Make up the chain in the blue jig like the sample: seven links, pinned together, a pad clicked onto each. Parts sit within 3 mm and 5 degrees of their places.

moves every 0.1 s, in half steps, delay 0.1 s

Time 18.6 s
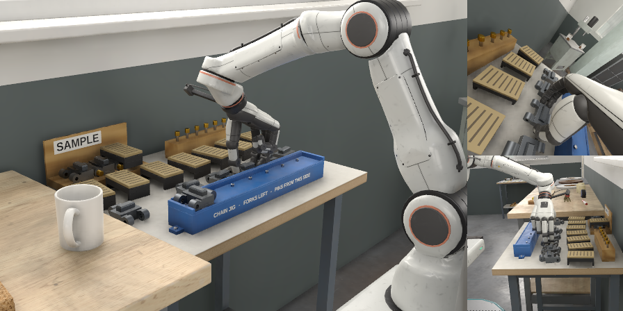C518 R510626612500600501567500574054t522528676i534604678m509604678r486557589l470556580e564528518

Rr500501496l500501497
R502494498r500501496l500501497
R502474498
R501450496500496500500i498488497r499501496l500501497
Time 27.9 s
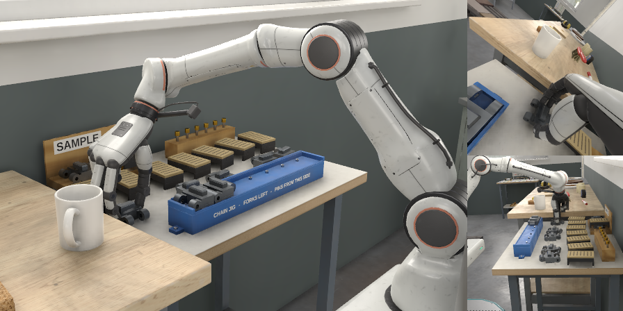C518 R443626542499600500438499422054t521529677i533604678m509604678r486557589l470556580e546538520

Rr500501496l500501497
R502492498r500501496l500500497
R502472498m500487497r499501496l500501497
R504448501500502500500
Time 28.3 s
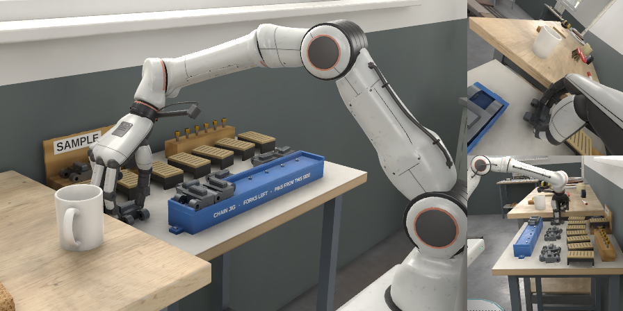C518 R443625542499600500438499422054t521529676i534604678m509604678r486558583l470558575e547537519

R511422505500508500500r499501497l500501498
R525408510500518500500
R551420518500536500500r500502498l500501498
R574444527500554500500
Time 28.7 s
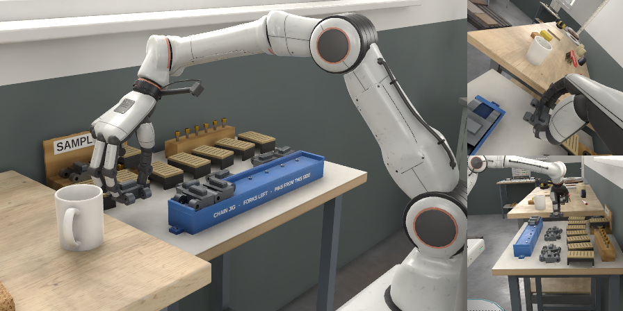C518 R447609543499600500430499428054t521529676i534604678m509604678r485559580l469559573e556530515

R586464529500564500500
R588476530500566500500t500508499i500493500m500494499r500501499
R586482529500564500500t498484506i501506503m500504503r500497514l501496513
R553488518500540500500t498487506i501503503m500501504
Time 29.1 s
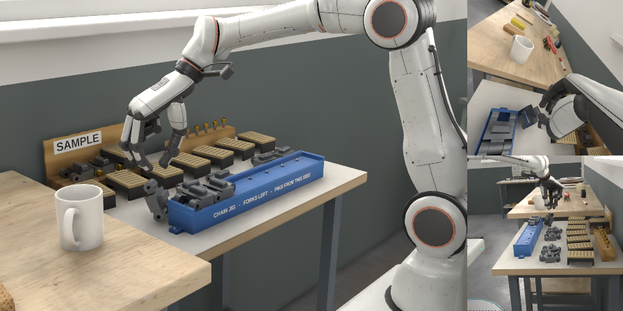C518 R465602550499600499405498469013t523555671i533588676m509589675r486560580l469559572e579519502

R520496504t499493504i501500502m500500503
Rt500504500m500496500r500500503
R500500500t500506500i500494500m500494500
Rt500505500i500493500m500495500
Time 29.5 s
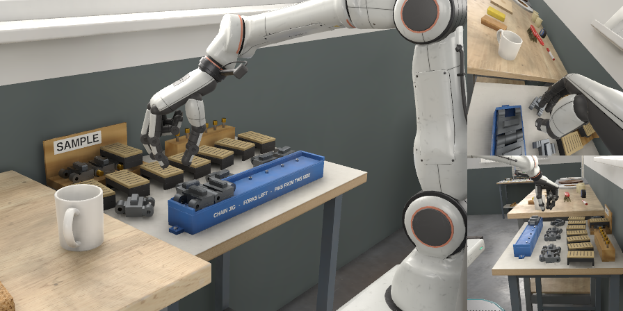C518 R469601551498600499402498481025t522544677i534590678m509590678r486557593l469556585e582518500

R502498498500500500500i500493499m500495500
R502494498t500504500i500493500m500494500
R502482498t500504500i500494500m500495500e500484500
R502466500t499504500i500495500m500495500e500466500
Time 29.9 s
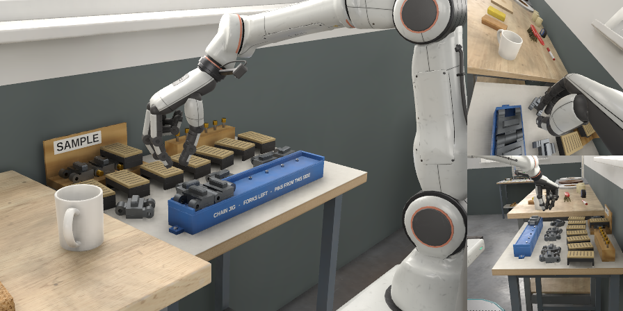C518 R469600551499600499402499481012t522549677i534582678m509584678r486557594l469556585e582518500

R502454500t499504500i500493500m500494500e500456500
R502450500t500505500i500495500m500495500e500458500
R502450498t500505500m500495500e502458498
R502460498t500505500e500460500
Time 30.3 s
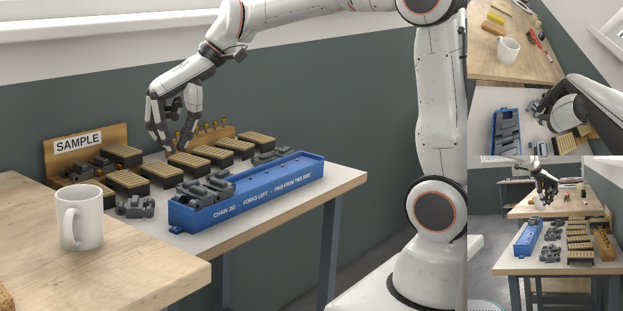C518 R469590551499600499402499481000t521556677i534574679m509576678r486557594l469556585e582508500

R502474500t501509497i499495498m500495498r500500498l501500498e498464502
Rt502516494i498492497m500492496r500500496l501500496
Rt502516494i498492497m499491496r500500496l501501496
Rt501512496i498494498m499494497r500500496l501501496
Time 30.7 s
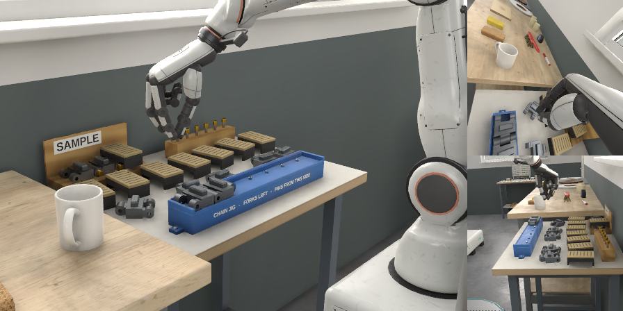C518 R469586551499600499402499480000t522560676i534572678m509573678r486557591l470556583e581503501

Rt500504499i499498499m500498499r500500496l501501496
Rt500500499i499500500m501500500r500501496
Rr500501496l500501497
R498502500500508500500t500497500i501503500m500503500r500500498
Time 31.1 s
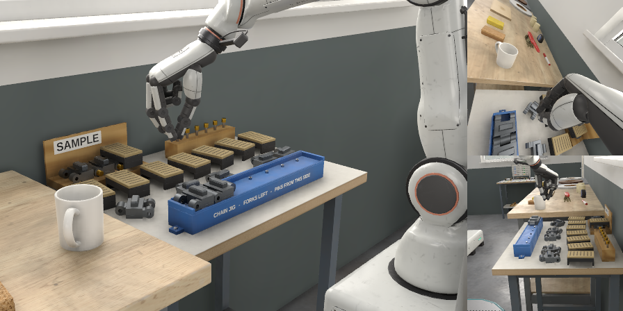C518 R469586551499600499402499480000t521559676i534573678m509572678r486557586l470557578e581504501

R492508498500522502500t500484502i502517502m500518502r500500503l501499502
R486514497500534502500t499468502i502526502m501529502r500499503l500500505
R482518498500542500500t500467500i501532500m500531500r499500508l500499505
R480522498502548500500i498523498m500522498l500500504
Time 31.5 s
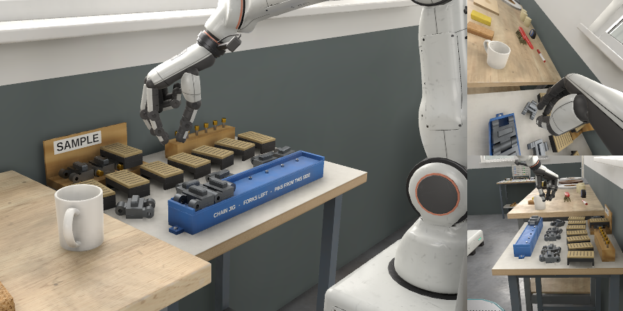C518 R467588551498600499400498495026t521542678i535589680m509590679r486557587l470557579e583503499

R480520498502546500500
R480518498502544500500r500500502l500499502
R482518498502542500500i500501500
R482518498502540500500
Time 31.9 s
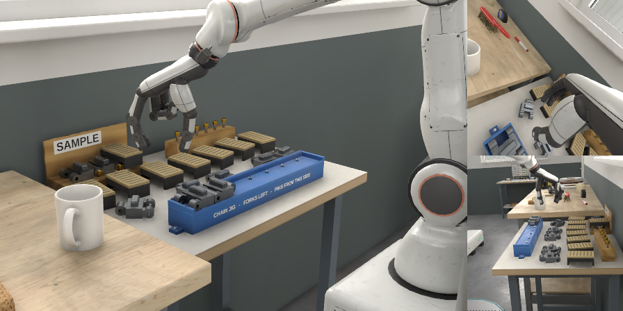C518 R462594551499600499406500534069t521521676i533612678m509612678r486557593l469556584e583503497

R482516498502538500500l501500501
R482516498502540500500
R482518498502542500500
R482520498502542500500
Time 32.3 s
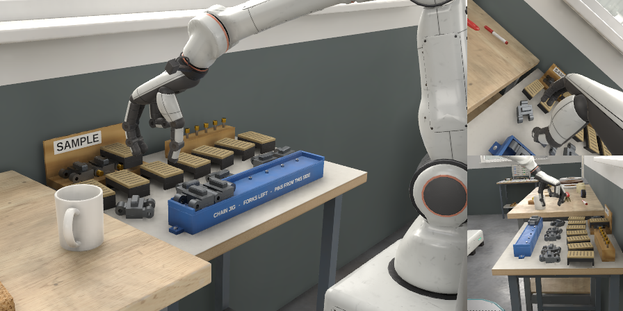C518 R459597551499600498418500557070t521521676i534612678m509612677r486557594l470556585e580503497

R480520498502546500500
R476522499502552500500
R471528500502558500500
R471530500502562498500
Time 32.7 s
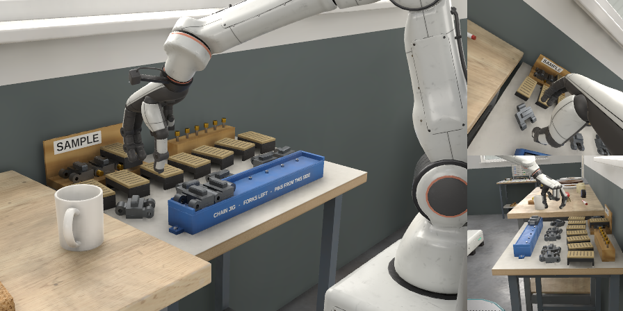C518 R453603550498600499448500585070t521521676i534612678m509612677r486557594l470556585e568507498

R474530498502558498500
R478532499502550498500
R486536499500538498500
R492538498500520500500
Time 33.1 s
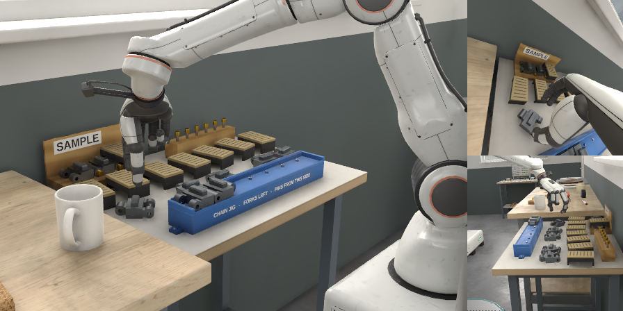C518 R447610550499600500486500599070t521521676i534612678m509612677r486557594l470556585e552513498

R498534500500508500500
R502516500
hold
hold
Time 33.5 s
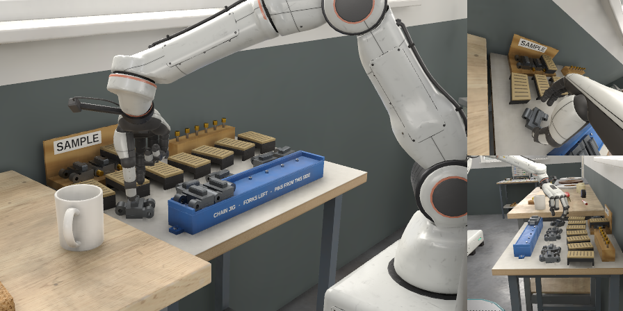C518 R446616550499600500493500600070t521521676i534612678m509612677r486557594l470556585e549515499

hold
R506510501
R508522502500498500500
R506530501
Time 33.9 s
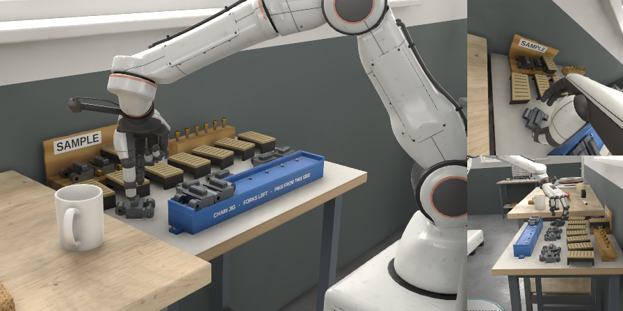C518 R447617550499600500493500600070t521521676i534612678m509612677r486557594l470556585e549515499

R504532501
R504530499
R502524498
R502512500
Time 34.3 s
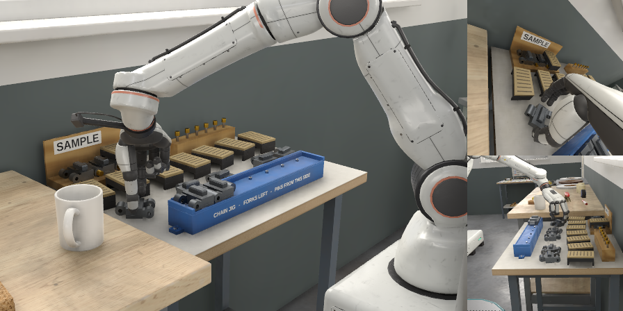C518 R447624550500600500492500600070t521521676i534612678m509612677r486557594l470556585e547516499

hold
R504496501
Rt500503500i500497500m499498500
Rt500505500i500495500m499496500
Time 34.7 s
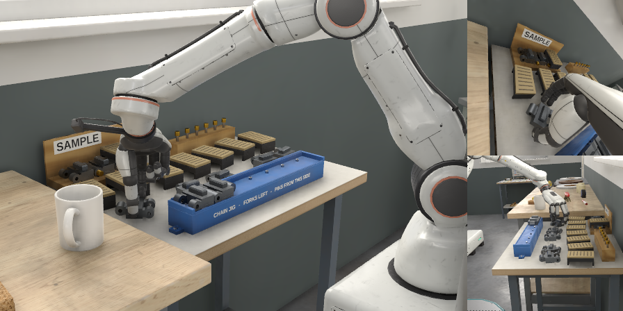C518 R447626550499600500492500600070t521521676i534612678m509612677r486557594l470556585e547517499

Rt500505500i500495500m500496500
Rt500504500i500495500m500496500
Rt500504500i500495500m500496500
Ri500499500m500496500
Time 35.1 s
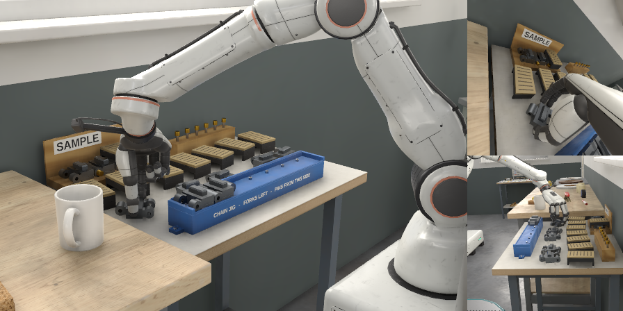C518 R447626550499600500492500600059t521526676i534606678m509607677r486557594l470556585e547517499

Rt500499500i500501500m500496500
Rt500505500i500497500m500499500r500500499l500500499
Rt501515498i499491499m500495499r500500496l500500497
Rt502524495i499488497m500491497l501500496
Rt502525495i499488498m500489497r500500496l501501496
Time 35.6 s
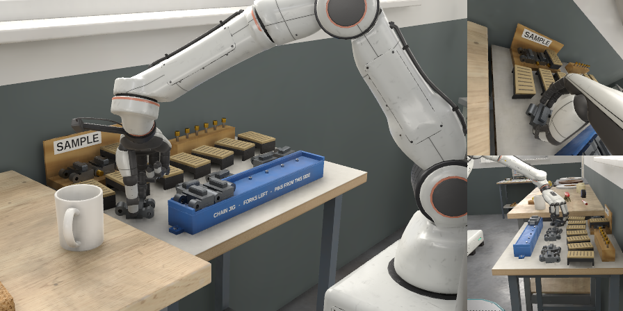C518 R447626550499600500492500600056t521527677i534604678m509605678r486557593l470556583e547517499

Rt502526495i499486498m500488497r500500496l501501496
Ri499485498r500500496
Rr500501496l501501497
Ri498486497r500501496l500501497
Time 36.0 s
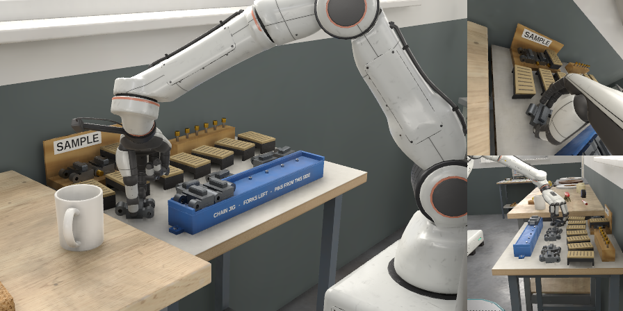C518 R447626550499600500492500600054t521528677i534604678m509604678r486557587l470557578e547517499

R502494500
R502476500r500501496l500501497
R504452501500502500500
R512432503502510500500
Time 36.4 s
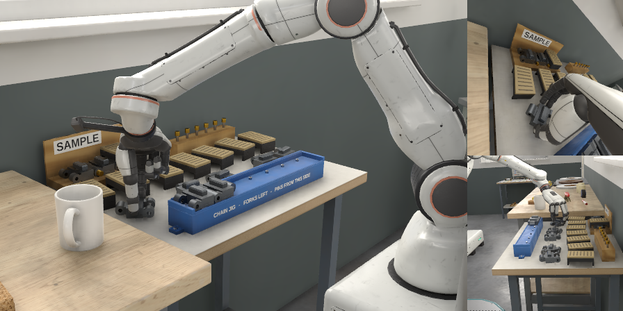C518 R447624550500600500492500600054t521528677i534603678m509604678r486558583l469558575e547516499

R521428505500522500500t503526494m499488497r499502498l500501498
R533440507500540500500
R547458510500554500500
R553476512500560500500r500502499
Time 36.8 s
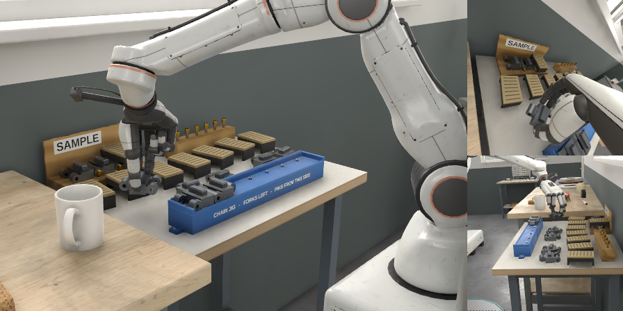C518 R452609551499600500515500599054t521528677i534603678m509604678r486560580l469560572e550514499

R554482514498564498500
R556484515498566498500
R556486515498564498500
R557486513498566498500
